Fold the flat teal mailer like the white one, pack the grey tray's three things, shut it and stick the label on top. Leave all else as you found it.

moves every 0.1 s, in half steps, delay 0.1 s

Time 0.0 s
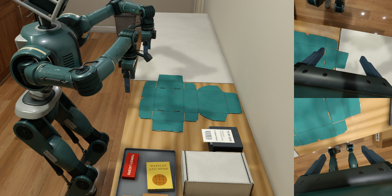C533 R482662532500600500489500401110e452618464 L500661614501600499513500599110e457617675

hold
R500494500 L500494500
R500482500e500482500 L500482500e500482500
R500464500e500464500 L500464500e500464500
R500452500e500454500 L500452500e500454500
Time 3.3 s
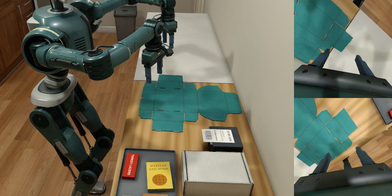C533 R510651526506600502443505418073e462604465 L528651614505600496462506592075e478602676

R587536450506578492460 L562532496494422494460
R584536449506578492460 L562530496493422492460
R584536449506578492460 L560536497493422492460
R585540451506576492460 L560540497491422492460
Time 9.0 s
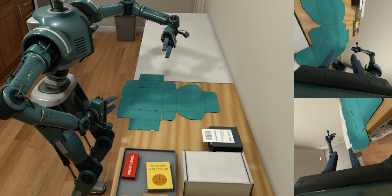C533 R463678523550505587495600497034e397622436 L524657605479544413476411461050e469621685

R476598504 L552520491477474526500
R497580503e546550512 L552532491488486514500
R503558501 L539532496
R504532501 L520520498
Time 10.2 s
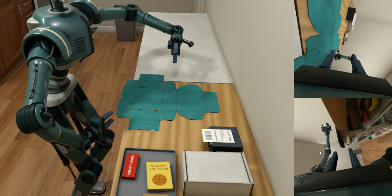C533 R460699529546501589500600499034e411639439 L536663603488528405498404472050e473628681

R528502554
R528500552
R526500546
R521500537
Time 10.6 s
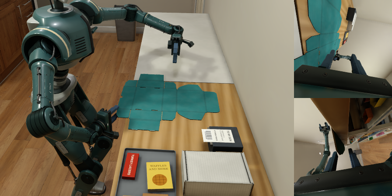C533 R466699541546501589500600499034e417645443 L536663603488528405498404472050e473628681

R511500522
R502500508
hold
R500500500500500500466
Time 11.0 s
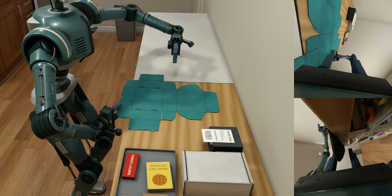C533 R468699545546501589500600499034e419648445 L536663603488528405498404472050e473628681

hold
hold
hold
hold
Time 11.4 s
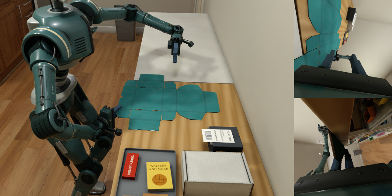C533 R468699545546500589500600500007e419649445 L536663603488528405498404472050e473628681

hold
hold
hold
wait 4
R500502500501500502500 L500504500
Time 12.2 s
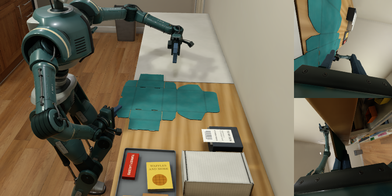C533 R468698545546499589501600500002e419649445 L535663603488528405498404472050e473628681

R502498499505500503500 L500510500
R502492499511500501500 L502518499
R501488497516500499500 L502522499
R499484498523500499500 L499526498
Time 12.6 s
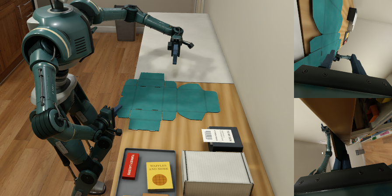C533 R469697545546494589501600507002e420649445 L536666603488528405498404472050e474629680

R499482498525500498500 L499528498
R501484497523500499500 L499528498
R501486497520502498500 L500524500
R502490499515500499500 L500518500
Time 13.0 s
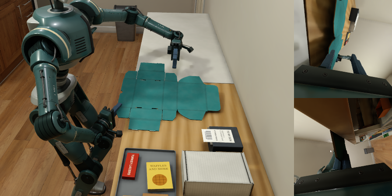C533 R469694544546481587502598521002e421652447 L535671603488528405498404472050e474631679

R502494499510500499500 L500514500
R500496500506500500500
L500502500
hold
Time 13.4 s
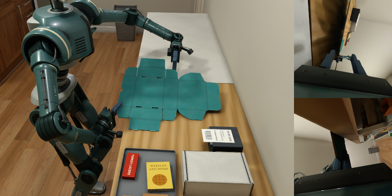C533 R469693544546476585502596527002e421653448 L535673603488528405498404472050e475633678

hold
R500500500 L498516482499504503500
L494530462496510506470
L491532446496518508500
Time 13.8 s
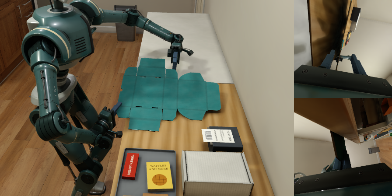C533 R469693544546476585502596527002e421653448 L535676599485526405499403474050e477635675

L491522442499524509500
L490518438501528508500
L490516438501528508500
L491514442500526506500
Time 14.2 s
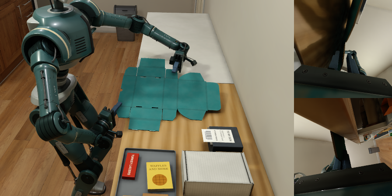C533 R469693544546476585502596527002e421653448 L533680588468524408500403475020e483639664

L495512451501522504500
L495508472501512502500
hold
hold
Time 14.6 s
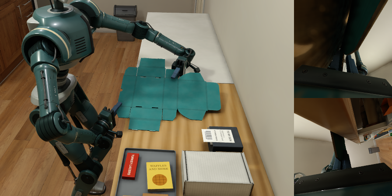C533 R469693544546476585502596527002e421653448 L532682580456523413499403475020e489641648

L503500501500500500480
hold
hold
hold
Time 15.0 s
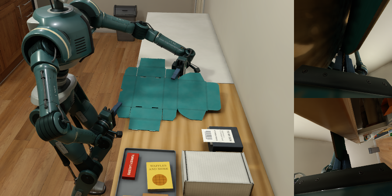C533 R469693544546476585502596527002e421653448 L532683580456523413499403475003e489641647

hold
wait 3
R502496499500498513500 L499492498499504485500
R504492499498494526500 L499484496499508471500
R506486498499492536500 L496484495498510463500e502472527
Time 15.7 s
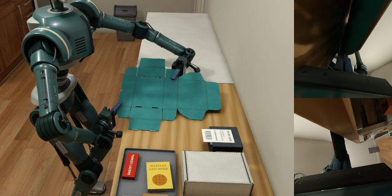C533 R469693544546477586499596526002e421653447 L532682580456524414496403475002e489641648

R505484496500490540500 L494488496495512459500e497470528
R507482496500490546500e506452479 L492492496494512456500e495478529
R510480497500488551500 L491492497495514451500
R514480498499488555500 L489498499491514446500
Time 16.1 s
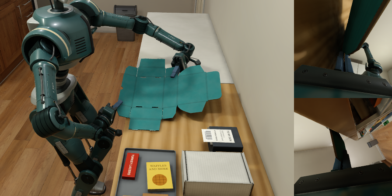C533 R469689543544490589471592525002e421644443 L531679579458534416467408480002e489636654

R516482499498490558500 L487502500490514444500
R521484499494490559500 L486508502488514443500
R523486501494490559500 L482512504485514442500
R527490504492492559500 L481518506485512442500
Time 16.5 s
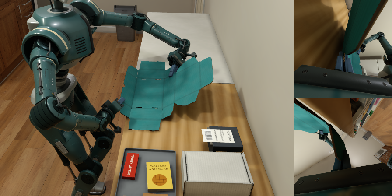C533 R472686542536508593434573519002e424633440 L530679580467542416432427491002e485634663

R527492506492494559500 L478518505486512444500
R528496508491494556500 L478522505485510448500
R528500508490496554500 L478526505486508450500
R528504508489496550500 L480528502486506452500
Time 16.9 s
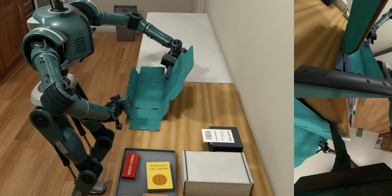C533 R478684543521527594407535511002e439617444 L526683582481543412406465503002e476639674

R525504506490498545500 L480526502488504456500
R521506508492498539500e550460536 L481522500490504463500e473512521
R519504506493498530527e534480527 L485516499493504471500
R518504505495500518500e523488518 L488510496496502482500
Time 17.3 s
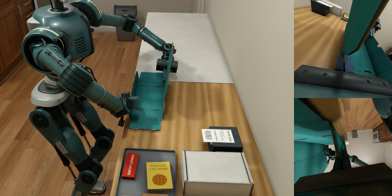C533 R481685543511537592401508508002e448609450 L523687583491538408401492506002e471642678

R524504503e517494513
R532504500e518502515
R537504498e518502515
R541508497e520504517
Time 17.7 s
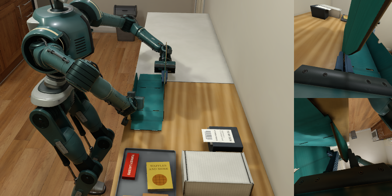C533 R486686544507539592400500508030e452608454 L522688583494537407400500506002e469643679

R539510496e517506513
R533516498
R527522498
R522522497
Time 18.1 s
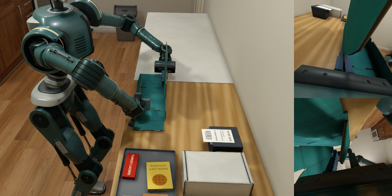C533 R493687543507539592400499508030e456609457 L522687583495537407400501506002e469643679

R516520497
R510516497
R505512496
hold
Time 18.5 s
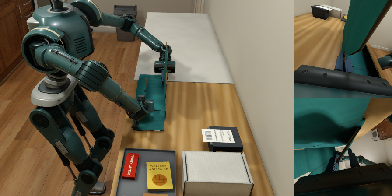C533 R496690543507538592400499508030e458611458 L522688583495537407400501506002e469643679

R503508497
R495500497
R487492498
R471482501
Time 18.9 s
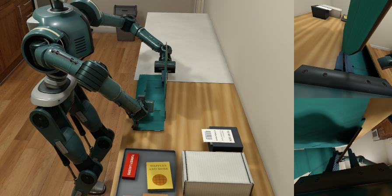C533 R495689543507539592400499508030e457611458 L522688583495537407400501506002e469643679

R459480503
R451486504
R453490499
R466466473e448486462
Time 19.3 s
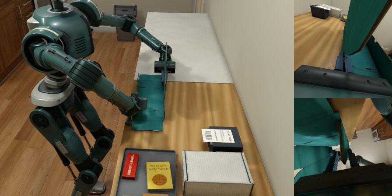C533 R488686544508539592400500508030e453608454 L522688583494537407400500507002e470643679

R484442452e428480454
R496454461 L500502500504502499500
R499482485
hold
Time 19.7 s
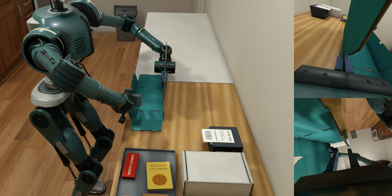C533 R483678537508540591400500509029e441604447 L521688583493537407400500507002e470643679

hold
hold
hold
R523458480520522523482
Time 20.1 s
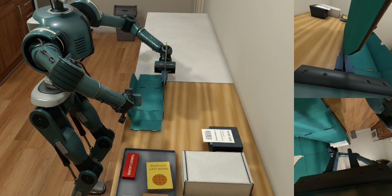C533 R483677537508540592400500508029e441604447 L522688583493536407400500507002e470643678

R546416462540544546500
R558402464550552557500e442506471
R557410481553548560500e455520477
R558420485554546562500e457534478
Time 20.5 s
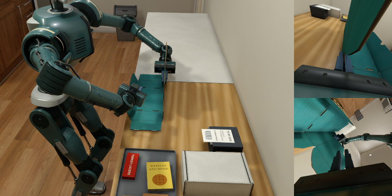C533 R492661531526519595412463531011e433604442 L522688583493537407400500507002e470643678

R561428480557544564500e460542481
R556440473559542565500e468536487
R555450467559538565500e468532487
R555458463560536567500e473526490
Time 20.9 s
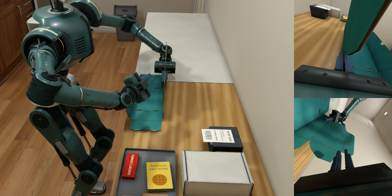C533 R505647527551499586452416527011e425611439 L522688583493536407400500507002e470643678

R552470460560536567500e480518496
R548484459562534566500e486510496
R543494457564532565500e491508497
R538504454564532565500e491506497
